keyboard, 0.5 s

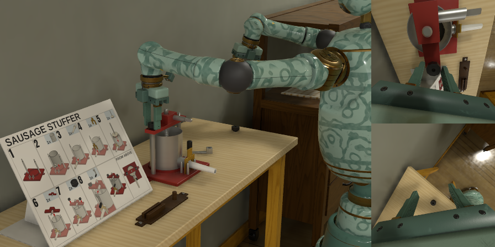R 224 532 2275, -25 96 8, 92 21 34, 71. L -100 548 1672, 0 100 0, 63 0 -78, 40. Base. Camera 727, 0 31 95, 100 0 0

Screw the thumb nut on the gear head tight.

L> d1 q61
